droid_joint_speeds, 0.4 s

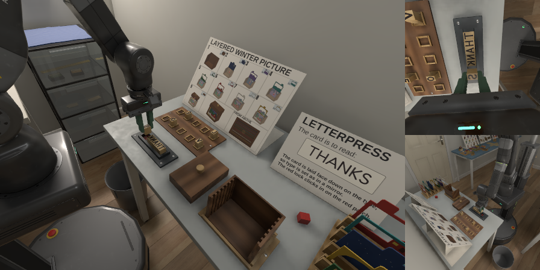R joints -14 35 118 0 26 97, 389 16 850, 0 0 -100, -99 -13 0, 23. Torso joints 459. Base. Camera 225 -503 1286, 46 59 -66, 82 -57 6

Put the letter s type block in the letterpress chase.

[0.00, 0.15, 0.01, 0.00, -0.16, 0.00, 0.99, 0.000, 0.000, 0.000, 0.000]
